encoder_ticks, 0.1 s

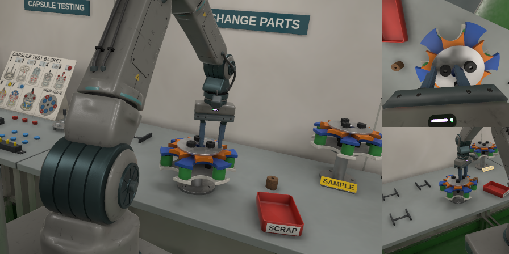R joints -17 29 -14 101 9 51 147, 566 60 149, 0 0 -100, -54 84 0, 42. Torso joints 550. Base. Camera -242 -330 476, 83 47 -30, 52 -85 8
1854,2379,1893,3198,2147,2624,3716,42,550,0,0,2048

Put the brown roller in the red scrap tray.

1853,2373,1891,3198,2145,2631,3716,42,550,0,0,2048
